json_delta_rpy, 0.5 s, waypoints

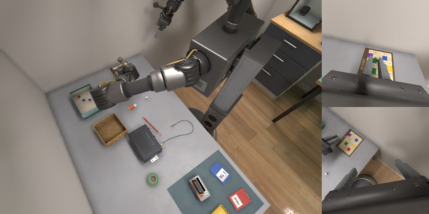R 513 -37 272, 41 21 -89, 58 -81 8, 110. L 577 263 94, 83 -19 -52, -24 -97 -3, 16. Base. Camera -151 707 969, 30 -39 -87, -74 -67 4

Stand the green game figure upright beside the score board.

{"right": {"position": {"x": -0.6, "y": -0.6, "z": -1.2}}, "left": {"position": {"x": -1.6, "y": -4.2, "z": -54.0}, "rotation": {"roll": -2.0, "pitch": -1.0, "yaw": -0.4}, "grip": 0.12}, "base": {"forward": 0.0, "left": 0.0, "turn_left": -0.1}}
